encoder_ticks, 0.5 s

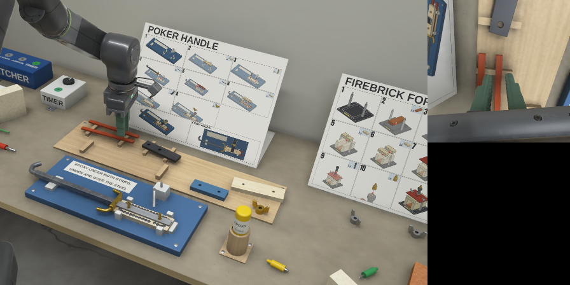R joints 31 57 70 0 54 82, 533 -364 52, 0 1 -100, -92 40 0, 19. Torso joints 472. Base. Camera -494 -298 772, 77 -24 -59, -23 -97 10
2405,2692,2842,2051,2659,2982,19,472,0,0,2048

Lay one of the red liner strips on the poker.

2332,2682,2855,2049,2654,2807,19,471,0,0,2048
